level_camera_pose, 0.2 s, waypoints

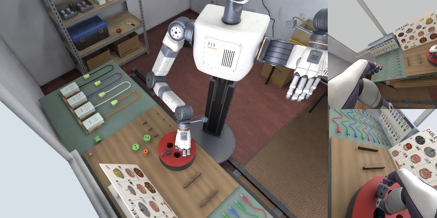R 48 1075 501, 1 100 0, -9 0 -100, 17, tips 16 31 124, 23 64 125, 6 62 125, -10 42 56, -22 41 51. L 422 609 523, 0 100 0, 46 0 89, 96, tips 15 12 123, 21 -106 124, 4 -106 125, -13 -107 122, -28 -104 102. Base. Camera 1177, -5 81 58, 100 7 0
R512769375501600500491500400017t500500500i500500500m500500500r500500500l500500500 L605652381500600500546500589096t500500500i500500500m500500500r500500500l500500500 B500500500

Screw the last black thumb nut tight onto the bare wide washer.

R512769375500600500445500417003t500510497i499494498m500495498r500501499l501499501 B501500500
